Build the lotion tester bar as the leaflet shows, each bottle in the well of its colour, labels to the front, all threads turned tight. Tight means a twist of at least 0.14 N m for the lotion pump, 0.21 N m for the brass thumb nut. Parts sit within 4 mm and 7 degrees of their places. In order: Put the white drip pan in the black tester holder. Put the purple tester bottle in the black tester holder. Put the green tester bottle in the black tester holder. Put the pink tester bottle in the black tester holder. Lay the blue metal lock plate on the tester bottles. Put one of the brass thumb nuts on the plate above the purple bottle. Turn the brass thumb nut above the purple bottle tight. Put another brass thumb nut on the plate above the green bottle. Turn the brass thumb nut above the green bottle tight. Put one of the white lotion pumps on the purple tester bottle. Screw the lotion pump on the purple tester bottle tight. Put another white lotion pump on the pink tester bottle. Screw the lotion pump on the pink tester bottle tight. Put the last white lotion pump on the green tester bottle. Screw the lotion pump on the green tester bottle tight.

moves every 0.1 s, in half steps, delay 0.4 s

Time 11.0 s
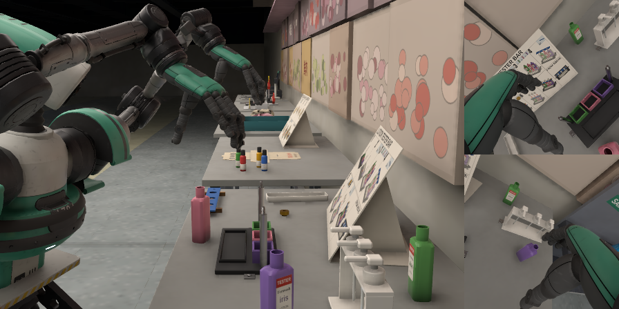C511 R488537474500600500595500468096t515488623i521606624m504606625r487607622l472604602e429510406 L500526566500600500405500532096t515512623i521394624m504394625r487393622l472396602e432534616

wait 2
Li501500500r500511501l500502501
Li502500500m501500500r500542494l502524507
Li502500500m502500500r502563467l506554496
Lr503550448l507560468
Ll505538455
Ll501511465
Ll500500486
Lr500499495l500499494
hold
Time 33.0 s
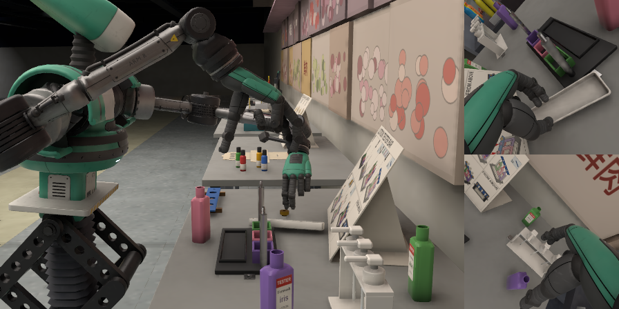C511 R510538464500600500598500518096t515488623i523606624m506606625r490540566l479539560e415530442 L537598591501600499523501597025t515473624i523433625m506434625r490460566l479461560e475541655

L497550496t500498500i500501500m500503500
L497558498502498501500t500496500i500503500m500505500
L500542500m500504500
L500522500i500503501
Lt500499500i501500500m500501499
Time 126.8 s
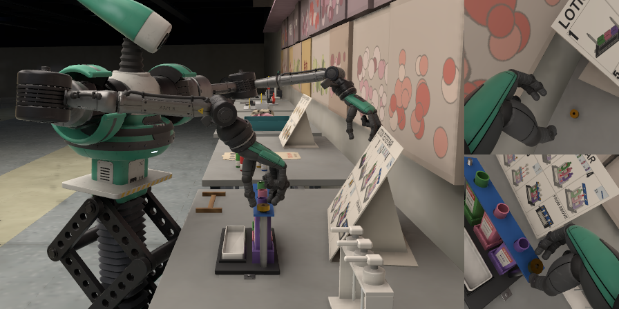C511 R515575515500600500589500545032t515524625i524570625m506570625r490540566l479539560e414520485 L601562656500600500420500559053t515487624i524420625m507419625r490460566l478461560e507524707

R500504500500378500500e610500549
R500512500499378502500t500501500i500499500
R500512500497406501500t500506500i500495500m500495500e579494548
R500508500497452501500i500495500
R499502497497490501500t500501500i500495500m500495500
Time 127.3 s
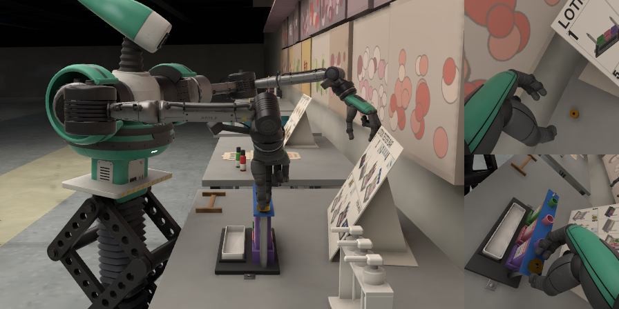C511 R515576514501600500502500600032t515524625i524570625m506570625r490540566l479539560e435525490 L601562656500600500420500559053t515487624i524420625m507419625r490460566l478461560e507524707

R497502498499506502500i500495500m500495500
R498500499499520502500t500503499i500499500m501500500
R498500499498538499500t501517496i499494498m500495498r500500498l500500499
R500500500498566499500t503526492i498491497m500491496r500500497l500500497
R498498499498596499500t504528490i498488496m499489495e420496454
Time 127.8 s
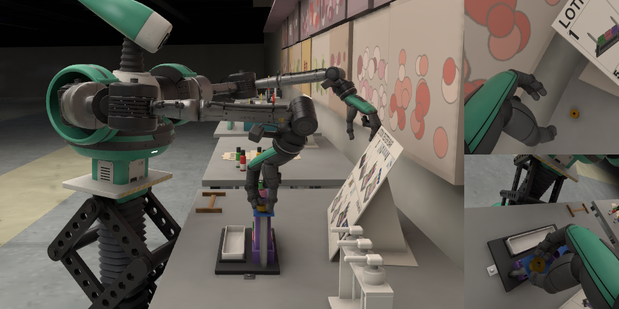C511 R515578514501600501442500582024t515527625i524565626m506565625r490540566l479539560e451525499 L601562656500600500420500559053t515487624i524420625m507419625r490460566l478461560e507524707

R497498501500614500500t505528490m499488495r500500497l501500497
R497498501500622500500t504525491m499489495r500500497e389488457
R499498502501622498500m500490496l500500498
R499498502499618497500t505523492i498489496r500500497l500500498
R499498502499610497500t505521493i498490496m500491496l500500498
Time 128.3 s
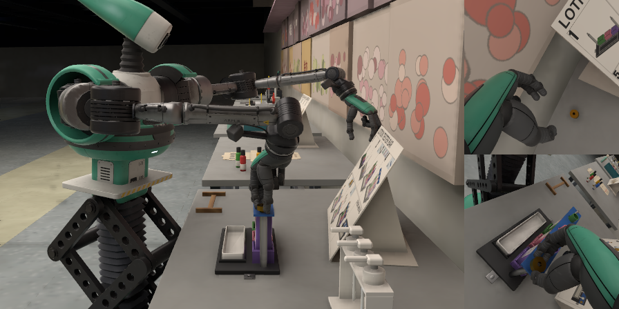C511 R515578514500600499483501599019t514529624i524563625m506563625r490540564l479539557e441525493 L601562656500600500420500559053t515487624i524420625m507419625r490460566l478461560e507524707

R499498502501600498500m500492496r499500497l500501498e440482492
R501498503501594498500t504520494i499490497l500501498
R501498503500592500500t504521493i499489497r500501498
R501498503498590499500
R501498503498592499500t504522492m499491496r500501499l500501499
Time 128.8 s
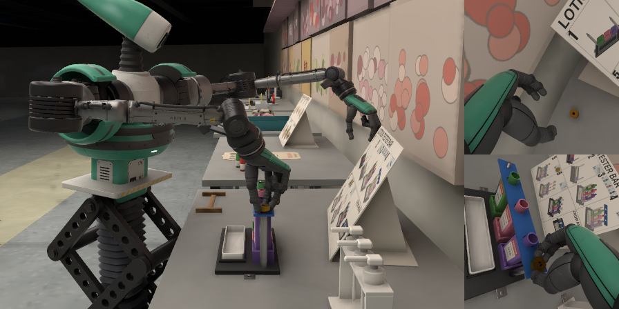C511 R515578514500600499575501566019t514529624i523564625m506563625r491540559l479539554e417523485 L601562656500600500420500559053t515487624i524420625m507419625r490460566l478461560e507524707

R501498503497598501500
R502498501497606501500
R503498502497614501500i498488496r500502499
R503498499497620501500
R503498499497622501500e610480536
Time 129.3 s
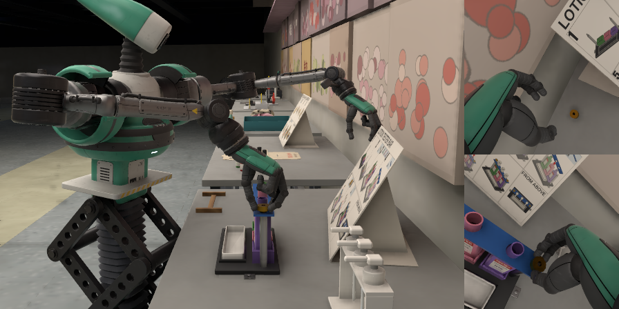C511 R515578514500600501600500492019t514530624i524564625m506564624r490541557l478541552e412520485 L601562656500600500420500559053t515487624i524420625m507419625r490460566l478461560e507524707

R502498497497624501500t507524492m500489496
R499498497496622503500m500487495e601496549
R497498498496620503500i498492497e593480556
R497498498497600501500t510523492e568464554 Le500500500
R495496497497576501500t510517495i498494498m500489496e546462544 Le500500500
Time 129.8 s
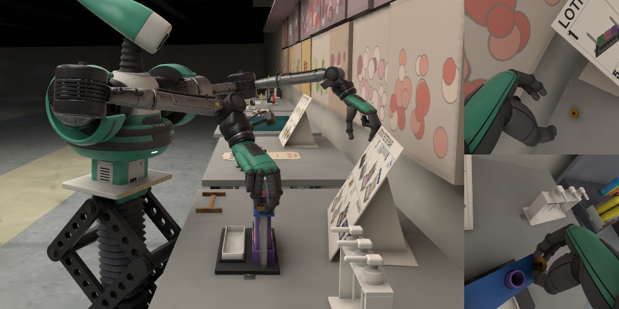C511 R515578515500600502548502412018t513530624i524561625m506565625r490543556l478541551e432516490 L601562657500600500419500559053t515487624i524420625m507419625r490460566l478461560e507524707

R494496499500544500500t505507499i499498500m500496499
R494496499500520500500t502499500i500501500m499500500
Rt502499500i500502500m499501500
R496496500t502499500i499501500m500502500
Rt501499500i500501500m500503500
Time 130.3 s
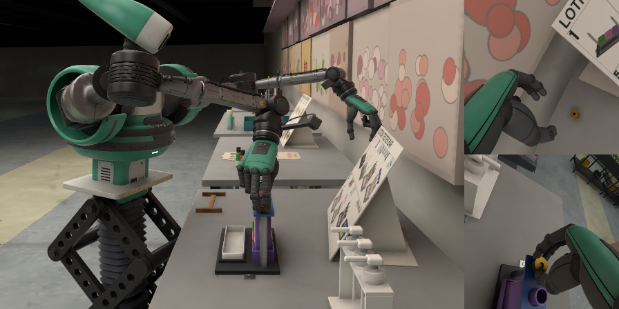C511 R516578514500600500461501408017t508531623i525560624m506566625r490543556l478541551e452511502 L601562656500600500420500559053t515487624i524420625m507419625r490460566l478461560e507525707

Rt502496500i500505500m500505500r500500501l500500501
Rt504495500i499507500m500503500r500498504l500500503
Rt505496501m501501500r500499503l500499503
Rt504499501r500498506l501498505
Rr500499504l500499503
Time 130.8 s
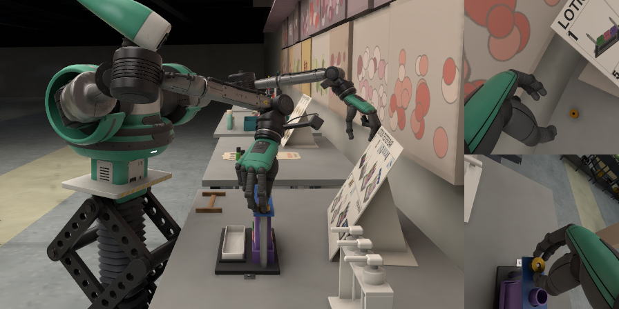C511 R515578514500600500453501412024t509527624i525563625m506568625r490543556l478541551e453510503 L601562656500600500420500559053t515487624i524420625m507419625r490460566l478461560e507525707

Rr500500504l500500503
Rr500500502l500500502
Rr500500502
Rr500500502
Rr500500502l501500501
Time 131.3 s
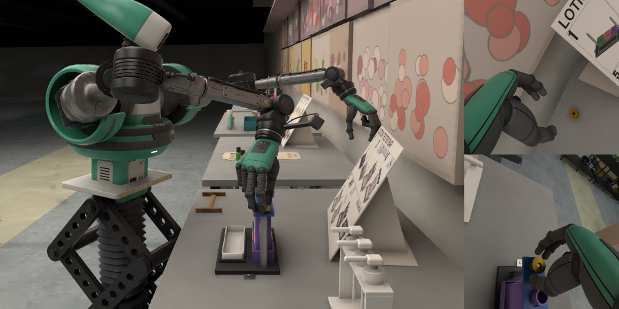C511 R515578514500600500453501412032t514523625i524570625m507570625r490541562l478540556e453510503 L601562656500600500420500559053t515487624i524420625m507419625r490460566l478461560e507525707

R500500500500482500500t501499500i500501500m500501500
R500498500500446500500e471486482
R498498499500416500500l500499501
R497498501500402500500e436484462
R497500501502400501500
R500500500502400501500e421496461
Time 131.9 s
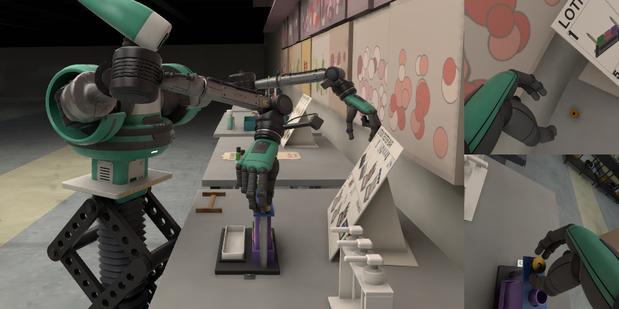C511 R515578514500600500461501408033t515523625i524571625m507571625r490541566l479540559e452510503 L601562656500600500420500559053t515487624i524420625m507419625r490460566l478461560e507525707

R499498502500418500500t500506500i500496500m500495500
R495500504501456498500i500490500m500489500
R495500504501486498500t500506500m500495500
R499502502t500505500i500496500m500494500
R501502503500502500500t500502500i499501500m500500499
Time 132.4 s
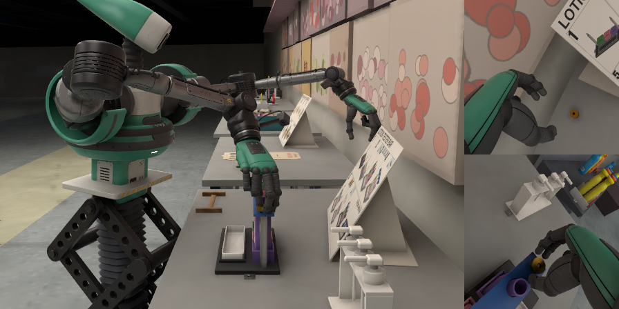C511 R515578514499600501543501410034t515523625i524571625m507571625r490541566l479539560e436507494 L601562656500600500420500559053t515487624i524420625m507419625r490460566l478461560e507525707

R499502502500506500500t501509497i499494498m499494497r500500499l500501499
R499502502500516500500t502519494i498489497m499489496r500500497l501500497
R499502502499530502500t502521492i498487496m499487495l501500497
R501500503499542502500t502516495i498489497m500490497r500500497l501500497
R501500503500550500500t503518494i498489497m500490496r499500497l501500497
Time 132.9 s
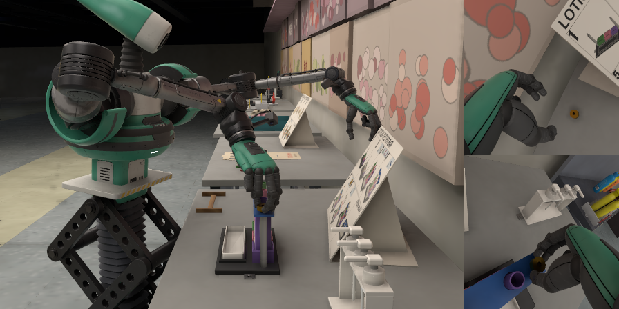C511 R515578515500600501553500415022t515529625i524566626m507565626r490541566l479539560e431508492 L601562656500600500420500559053t515487624i524420625m507419625r490460566l478461560e507525707

R501500503500546500500t504520493i498488496m500489495e538498519
R499500502t505522492i498487496m499487495r500500497l500500498
R499500502500510500500t506521493i498488496m499487495l500500498
Rt507521493r500501497
Rl500501498
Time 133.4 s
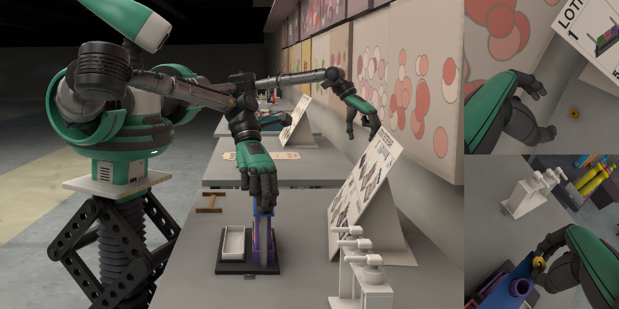C511 R515578515500600500525500403019t513530624i524564625m507564625r490540562l479539555e438508495 L601562656500600500420500559053t515487624i524420625m507419625r490460566l478461560e507525707

R499500502502502501500t507520493m499488495r500501498
R499500502502522501500
R499500502500544500500t508519494i498489497r500501498l500501499e532498520
R501500503500560500500
R502500501500564500500
R502500501500566500500
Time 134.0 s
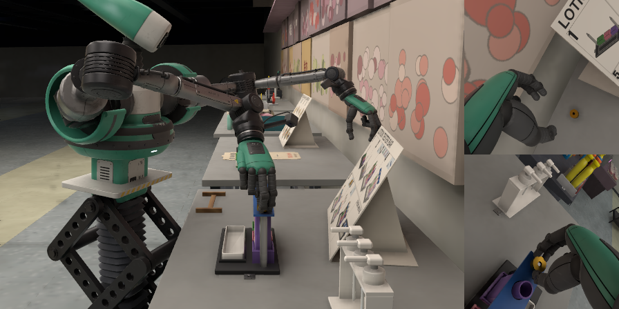C511 R515578515500600500517500401019t512530624i524564625m506564625r490541558l479540552e441507496 L601562656500600500420500559053t515487624i524420625m507419625r490460566l478461560e507524707

R500500500500564500500
R496500503502544501500
R495500504t506518494i498493497r499501500l500501500
hold
Ri498494498m500486495
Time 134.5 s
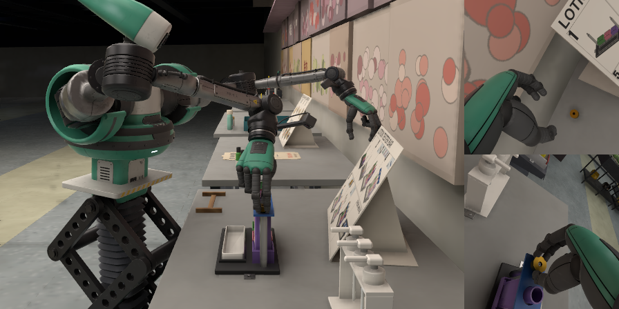C511 R516578515501600500471501404018t514531624i524562625m506565626r490542556l478541551e450509501 L601562656500600500420500559053t515487624i524420625m507419625r490460566l478461560e507525707

Ri498493498
R494498503t504510497i499496499m500492497
R493498501t500501500i500499500m499499500
R493496501t500499500i500501500m499501500e499492502
Rt500499500i500501500m499502500
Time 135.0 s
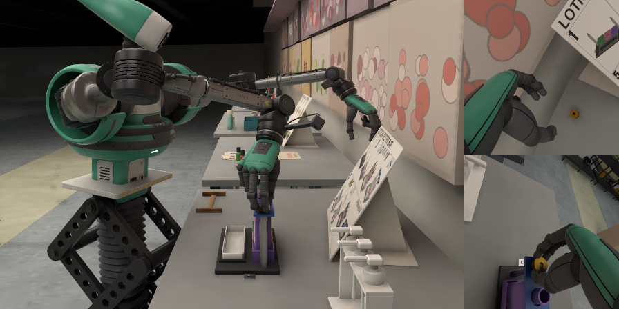C511 R516578514501600501454501411018t514531624i524561625m506566626r490543556l478542551e453511503 L601562656500600500420500559053t515487624i524420625m507419625r490460566l478461560e507525707

Rt500499500i500502500m500502500
Rt500498500m500503500
Rt500494500i499506500m500504500r500499502l500499501
Ri499507500r500500504l501498505
Rt501497500i499506500r500499504l500499503
Rt501499500i500502500m500500499r501497504l501499505
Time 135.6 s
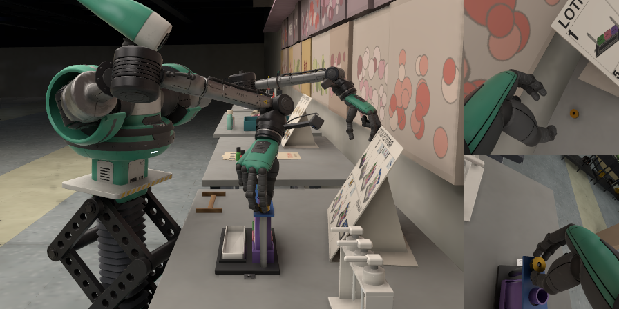C511 R515578514501600501454501411024t514528624i524564625m506568626r490543556l478542551e452509503 L601562656500600500420500559053t515487624i524420625m507419625r490460566l478461560e507525707

R501500498500484500500r500498504l501499504
R501498498500446500500r500498503l501499504
R499498497500416500500r500500502
R498498499500402500500r500500502e436484462
R497500501500400500500l500500501
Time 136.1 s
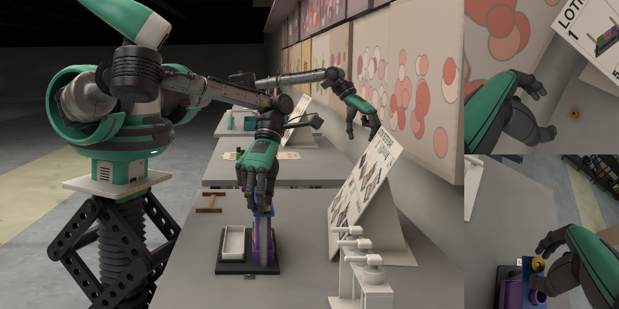C511 R515578514500600501453501412034t515523624i523572625m506572626r490541561l478540555e452509503 L601562656500600500420500559053t515487624i524420625m507419625r490460566l478461560e507525707

R499498502500400500500
R498500503500420500500t500505500i500495500m500496500r500501501e432504467
R498500503501456498500t500510500i500489500m500490500
R498502503t500506499i500497499m500497499
Rt500501500i500499500m500499500
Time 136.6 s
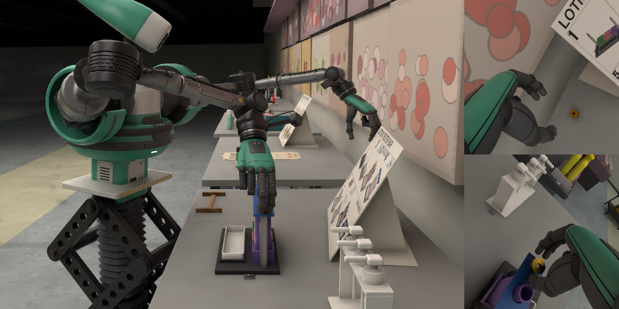C511 R515578514500600501519501402034t515522624i524571625m506571625r490540565l479539559e440507496 L601562656500600500420500559053t515487624i524420625m507419625r490460566l478461560e507525707

R499502502500502500500t501509498i499494499m500496499r500500499l500500499
R499500502500506500500t502521494i498487497m500489497r500500497l501500497
R499500502500514500500t503531487i498483494m499484493
R500500500500530500500t503528488r500500497l501501497
R500500500500542500500t503527489m499485494r500500497l501500497
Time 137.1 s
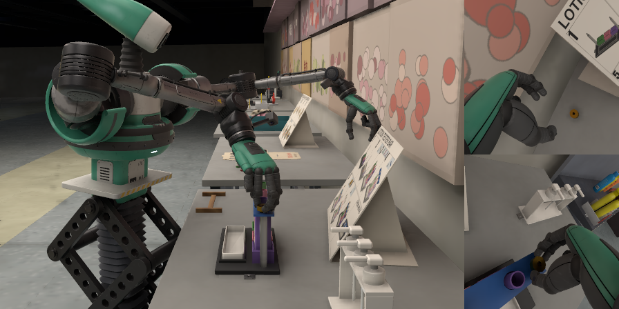C511 R515578515500600501553501415023t515528624i524566625m506567625r490540566l479539560e431508492 L601562656500600500420500559053t515487624i524420625m507419625r490460566l478461560e507525707

R500500500499550502500t504526490i497486495m500485494l500500498
R497500501499544502500t506525490i497487496r500500497l500500498
R497500501500526500500t507524491i497489496m500485494l500500498e522492514
Rt509522493i497490497m500486495r500501497l500501498
Rt510520493l500501498
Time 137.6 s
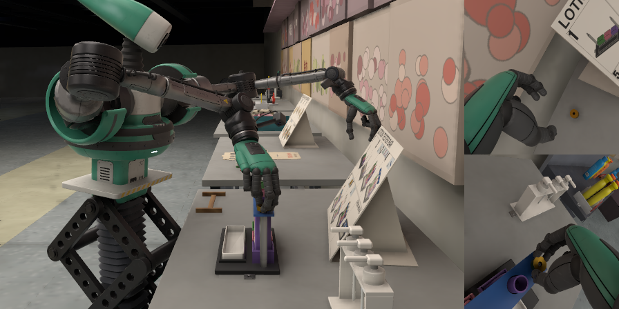C511 R515578515500600501541501409018t514531624i525563625m505565625r490540562l479540556e436508494 L601562656500600500419500559053t515487624i524420625m507419625r490460566l478461560e507525707

Rt510519494i498491497m499487495r500501498
R496500500500502500500t510518494i498491497m499487495l500501499
R496500500500522500500t510517494r499501499l500501499
R498500499500544500500t510517495m500488496
R498500499502558501500r499501499
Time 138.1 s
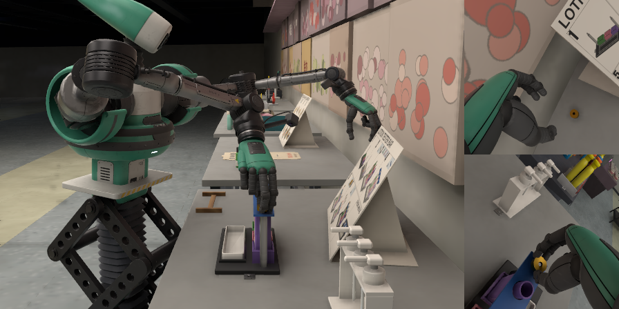C511 R515578515500600500517500402018t510532623i524562625m507566625r490541558l479540552e441507496 L601562656500600500420500559053t515487624i524420625m507419625r490460566l478461560e507525707

R498500499502564501500t511518494i497491497m500487495r500501499
R496500500500566500500
R496500500499564502500e537510525
R496500500499544502500t513518494
Rt505517494m499485494
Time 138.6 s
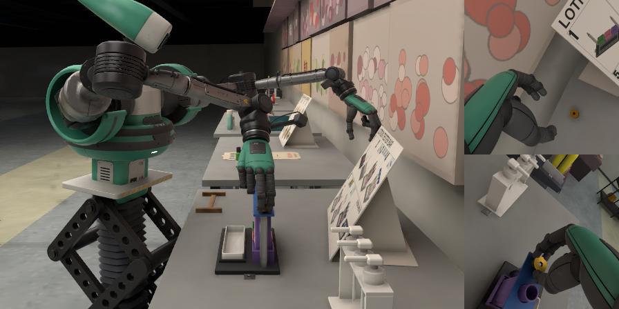C511 R516578515501600501494501400018t511531623i525561625m506566626r490542556l478542551e446508499 L601562656500600500419500559053t515487624i524420625m507419625r490460566l478461560e507525707

R490498506502506501500
R489498508t496511497m499484494
Rt494509497i498496499m499484493
R489496508t497505499i499498500m499491497
R488496505t500501499i500500499m500499500
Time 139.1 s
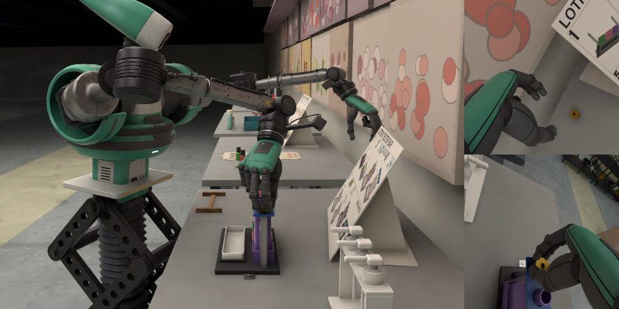C511 R517578514500600500454500411013t521535623i524558624m507567626r490543556l478542551e453510503 L601562656500600500420500559053t515487624i524420625m507419625r490460566l478461560e507525707

R486494504t501500499i500501499m500501500
R486496504500500500500t500499500i500502500m500502500
R489496503t499499500i499502500m500502500
Rt497499500i499501500m500503500
Rt492492501i500508500m500505500r500498502l500499501
Rt490488502i500510501m500503500r500498506l501498505
